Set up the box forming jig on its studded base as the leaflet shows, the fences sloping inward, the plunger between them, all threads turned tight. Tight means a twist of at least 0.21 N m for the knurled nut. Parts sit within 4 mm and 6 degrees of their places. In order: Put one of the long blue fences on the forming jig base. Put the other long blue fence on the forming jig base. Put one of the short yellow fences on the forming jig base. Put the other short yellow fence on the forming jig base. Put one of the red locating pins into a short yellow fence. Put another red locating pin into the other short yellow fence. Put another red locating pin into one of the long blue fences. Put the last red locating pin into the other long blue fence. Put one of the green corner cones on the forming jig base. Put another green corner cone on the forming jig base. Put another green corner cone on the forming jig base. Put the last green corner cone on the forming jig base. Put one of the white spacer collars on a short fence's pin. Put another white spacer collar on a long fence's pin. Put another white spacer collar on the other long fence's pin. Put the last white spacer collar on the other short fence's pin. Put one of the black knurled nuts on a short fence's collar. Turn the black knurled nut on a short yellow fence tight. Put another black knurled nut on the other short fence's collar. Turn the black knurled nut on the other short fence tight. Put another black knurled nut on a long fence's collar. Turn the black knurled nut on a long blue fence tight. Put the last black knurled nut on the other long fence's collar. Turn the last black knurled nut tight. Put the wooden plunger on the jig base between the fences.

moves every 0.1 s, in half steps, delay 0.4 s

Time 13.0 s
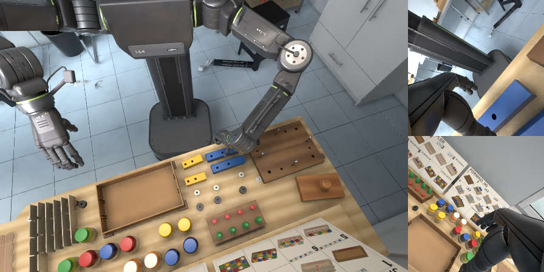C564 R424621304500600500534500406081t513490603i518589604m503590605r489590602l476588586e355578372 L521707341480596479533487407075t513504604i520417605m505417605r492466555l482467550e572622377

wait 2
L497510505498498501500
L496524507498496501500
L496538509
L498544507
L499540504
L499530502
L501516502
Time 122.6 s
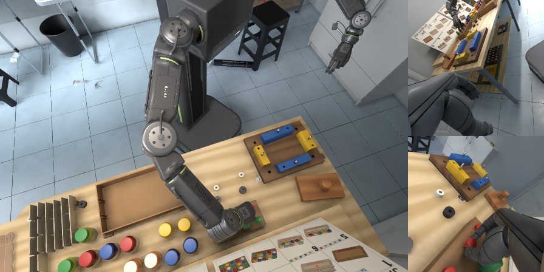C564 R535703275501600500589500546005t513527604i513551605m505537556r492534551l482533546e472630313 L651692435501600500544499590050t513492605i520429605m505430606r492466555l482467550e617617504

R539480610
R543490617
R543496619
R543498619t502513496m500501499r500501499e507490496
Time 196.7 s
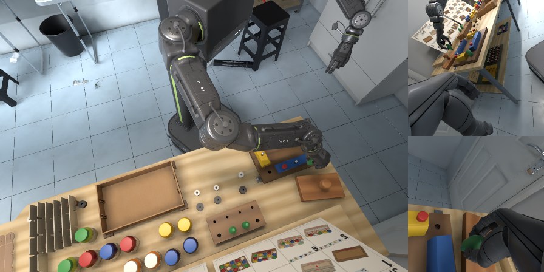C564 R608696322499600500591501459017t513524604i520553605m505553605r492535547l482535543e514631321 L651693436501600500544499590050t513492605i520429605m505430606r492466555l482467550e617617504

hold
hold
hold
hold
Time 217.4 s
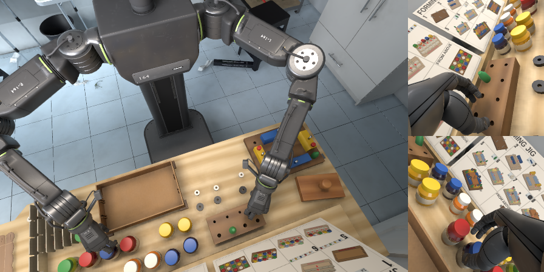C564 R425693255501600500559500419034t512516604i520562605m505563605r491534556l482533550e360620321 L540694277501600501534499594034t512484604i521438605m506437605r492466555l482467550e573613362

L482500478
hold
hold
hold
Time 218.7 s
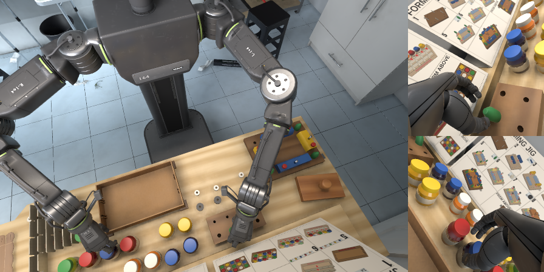C564 R425693255501600500559500419034t512516604i520562605m505563605r491534556l482533550e360621321 L527695259500600500525500597034t512484604i521438605m506437605r492466555l482467550e554618346

L501546504
L501538504
L501522504
hold
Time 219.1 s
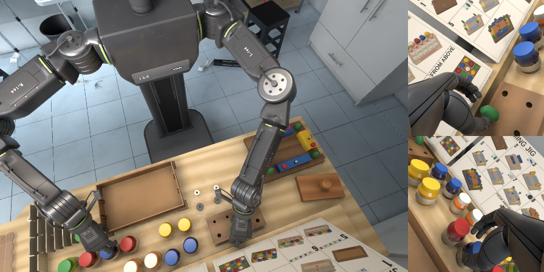C564 R425693255501600500559499419034t512516604i520562605m505563605r491534556l482533550e360621321 L527697260500600500508500600034t512484604i521438605m506437605r492466555l482467550e552618345

hold
hold
Lt500497500i499501500m500502500
Lt500495500i499504500m500504500
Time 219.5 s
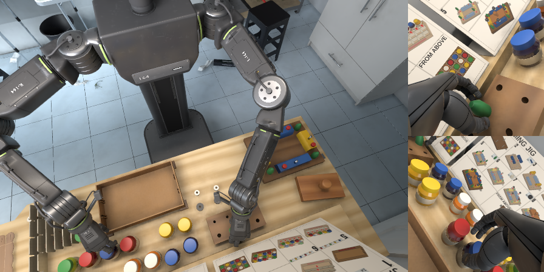C564 R425693255501600500559500419034t512516604i520562605m505563605r491534556l482533550e360621321 L527705260500600500505500600034t512484604i521438605m506437605r492466555l482467550e550623344

Lm500504500
Lt500496500i500504500m500504500
Lt500496500i500503500m500504500
Li500503500m500504500
Lt500501500i500503500m500504500
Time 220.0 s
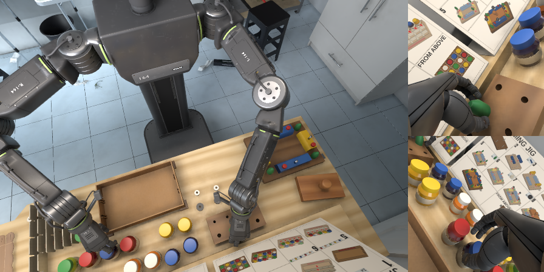C564 R425693255501600500559500419034t512516604i520562605m505563605r491534556l482533550e360621321 L527705260500600500505500600030t513481604i520439605m506439605r492466555l482467550e550623344

Li500503500m500504500
Li500503500m500499500
Li500504500
hold
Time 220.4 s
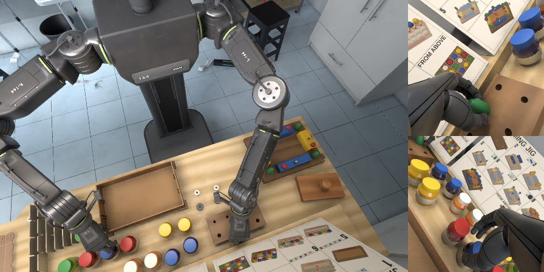C564 R425693255501600500559499419034t512516604i520562605m505563605r491534556l482533550e360621321 L527705260500600500505500600021t513478604i520444605m506444605r492466555l482467550e550623344

Lt500494499i500501500m500503499
Lt501486497i499503499m499507498r500500498l500500498
Lt501487497l501500498
Li499505498r500500497
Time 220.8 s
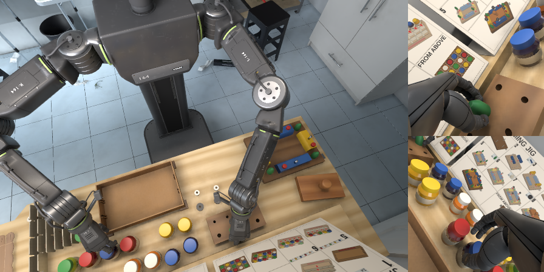C564 R425693255501600500559500419034t512516604i520562605m505563605r491534556l482533550e360621321 L527705260500600500505500600022t512480605i520447605m506445605r492466555l482467550e550623344

Lt502487497i499507498m500506498l501500498
L501494502t502485496i499508497m500507497r500500498
L501480502r500500498l500500498
L502464506t501484495i499509497m500508497r500500498l500500498
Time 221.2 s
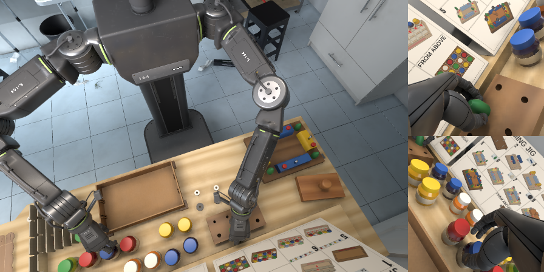C564 R425693255501600500559500419034t512516604i520562605m505563605r491534556l482533550e360621321 L527705260500600500505500600018t512477604i520446605m505447605r492466554l482467548e550623344

L507452527500508500500r500500498
L516450552500522500500
L526460576500542500500t501483495i498510497r500500498l500499498e573456549
L532472593502560499500t502481494i498511497m500509497r500499498
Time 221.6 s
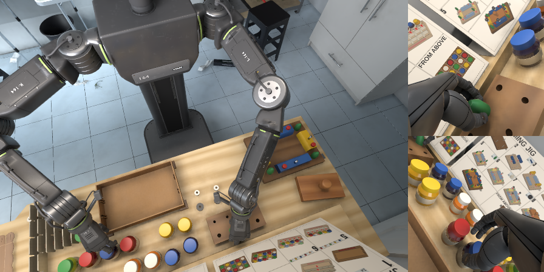C564 R425693255501600500559500419034t512516604i520562605m505563605r491534556l482533550e360621321 L527704259500600500505500600017t513477604i520447605m505447604r492466551l483467546e551622344

L537482610502570499500t502478492i498512496m499510496
L540488622501572502500t503477492m499511496l500499499
L542488630501572502500r500499499
L543488633501572502500
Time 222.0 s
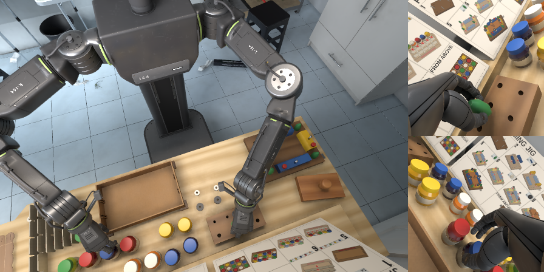C564 R425693255501600500559499419034t512516604i520562605m505563605r491534556l482533550e360621321 L529696266501600500517500599017t512477604i520447605m505447605r492466549l482467544e560615350

L543488633501570502500
L545490633502570501500e547520599
L544492631502570501500e536512590
L544492631502570501500e528504584
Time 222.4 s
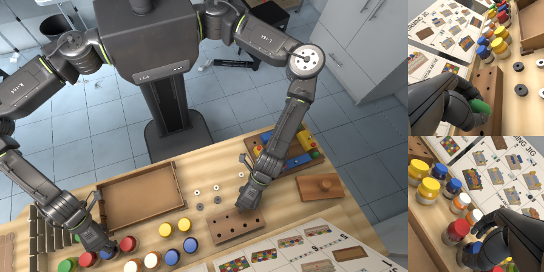C564 R425693255501600500559499419034t512516604i520562605m505563605r491534556l482533550e360621321 L536694286501600500556500583016t512477604i520448605m505448605r492465548l482465543e575615366

L544490631502570501500e521504581
L544494631502570501500e515500575
L540502624502572501500e510496555
L538514616502576501500
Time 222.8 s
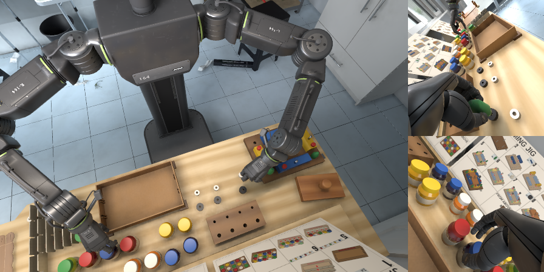C564 R425693255501600500559499419034t512516604i520562605m505563605r491534556l482533550e360621321 L544692310501600499585499552016t513477604i520448605m505448605r492465547l482465543e585619385

L534534599504576501500
L528550584504572501500
L519562557504560499500
L511562534502548499500
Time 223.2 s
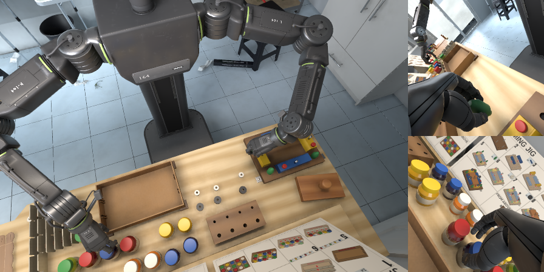C564 R425693255501600500559500419034t512516604i520562605m505563605r491534556l482533550e360620321 L552691332501600499599500512016t513477604i520448605m505448605r492465547l482465543e589619400

L505544517502530499500
hold
Lt501481493i498511496m500509496r499499499
Lt501484495i499509497m500507497
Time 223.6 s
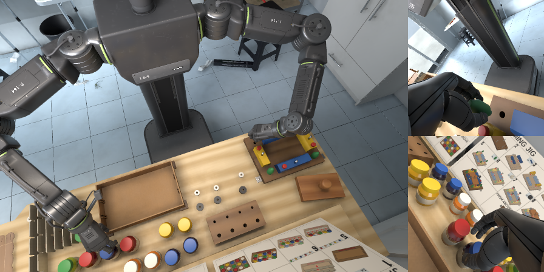C564 R425693255501600500559500419034t512516604i520562605m505563605r491534556l482533550e360621321 L557698347500600499595500469016t513477604i520448605m505448605r492465547l482465543e589621402

hold
hold
Li498509497
L500500500
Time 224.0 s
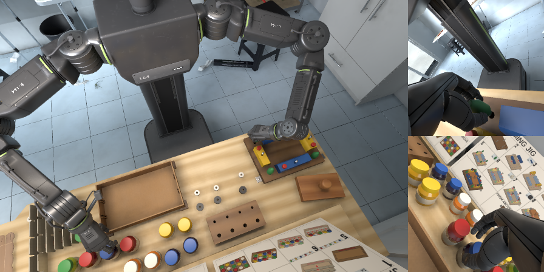C564 R425693255501600500559500419034t512516604i520562605m505563605r491534556l482533550e360621321 L558704349500600500590500457016t512477604i520448605m505448605r492465547l482465543e588624399

L499500498
hold
hold
hold
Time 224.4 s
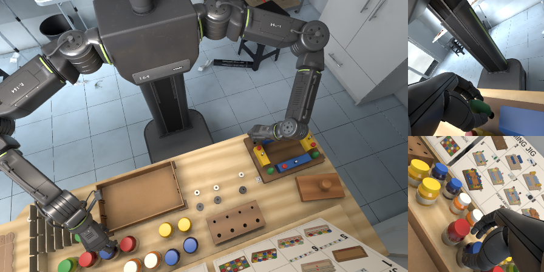C564 R425693255501600500559500419034t512516604i520562605m505563605r491534556l482533550e360621321 L558704349500600500590500457017t512477604i520448605m505448605r491464547l482465543e588624399

hold
L498502501
L498504499
L498508501
L498510501
L499510502
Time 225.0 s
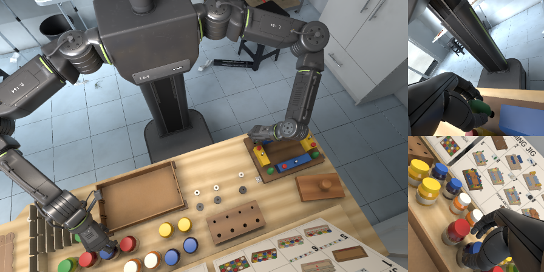C564 R425693255501600500559500419034t512516604i520562605m505563605r491534556l482533550e360621321 L558704349500600500590500457017t512477604i520448605m505448605r491464547l482465543e588624398

L499510502
L501508502
L500508500
L500508500
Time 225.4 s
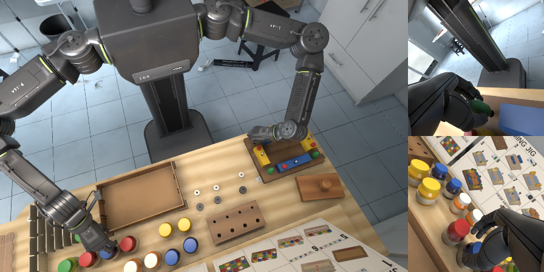C564 R425693255501600500559500419034t512516604i520562605m505563605r491534556l482533550e360621321 L558706348500600501590500457017t512477604i520448605m505448605r491464547l482465543e588624398

L499510502
L499512502
L499512502
L501510502
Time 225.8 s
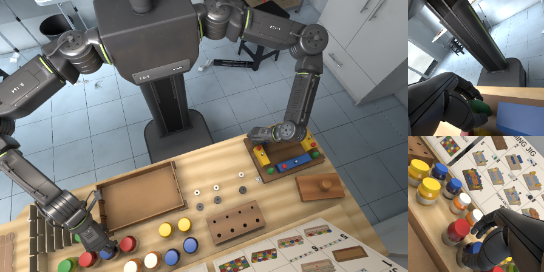C564 R425693255501600500559500419034t512516604i520562605m505563605r491534556l482533550e360621321 L558707348500600501590500457017t512477604i520448605m505448605r491464547l482465543e587625397

L501508502
L501508502
L498506501
L498504501
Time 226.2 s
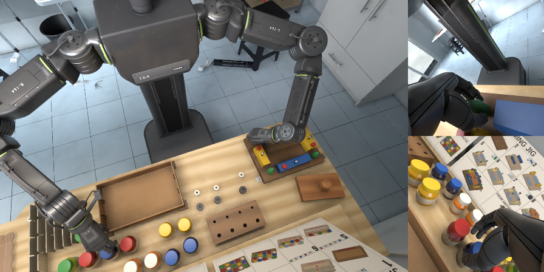C564 R425693255501600500559500419034t512516604i520562605m505563605r491534556l482533550e360621321 L557710348500600500590500457017t512477604i520448605m505448605r491464547l482465543e587626396

Lt501482494i498510496m500508496
L501498502t501478493i498512496m500510496
hold
Li499511496
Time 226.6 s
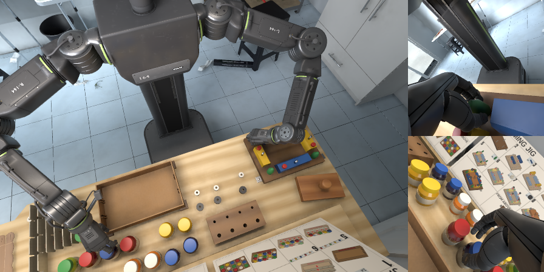C564 R425693255501600500559499419034t512516604i520562605m505563605r491534556l482533550e360621321 L557711348500600500590500457017t512477604i520448605m505448605r491464547l482465543e587627396

hold
hold
hold
Lt502485496i499507498m500507497
Lt500496499i500502499m500502499
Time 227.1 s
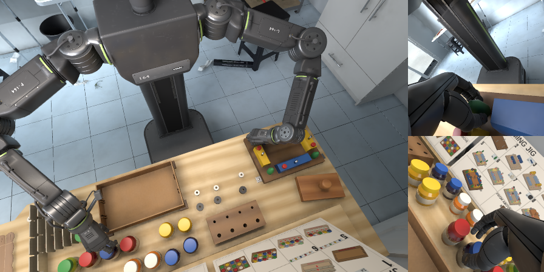C564 R425693255501600500559500419034t512516604i520562605m505563605r491534556l482533550e360621321 L558711348500600500590500457017t512477604i519448605m505448605r491464547l482465543e587627396

Lt500501500i500499500m500499500
Lt500501500i500498500m500499500
Lt500501500i500498500m500498500
Lt500502500i500498500m500497500
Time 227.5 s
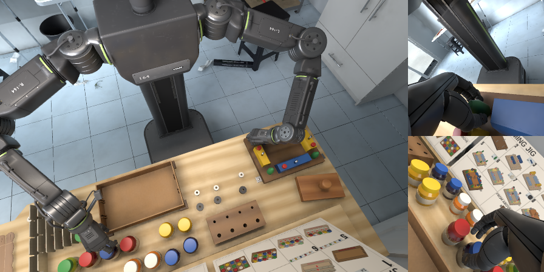C564 R425693255501600500559500419034t512516604i520562605m505563605r491534556l482533550e360621321 L558711348500600500590500457017t511478604i520448605m505448605r491464547l482465543e587627396

Lt501506500i500493500m500492500r500500501l500500501
Li500492500m500492500r500502505l500502504
Lt501503500r500501504l500501503
Lr500502504l501502503
L498494501r500501504l501501504
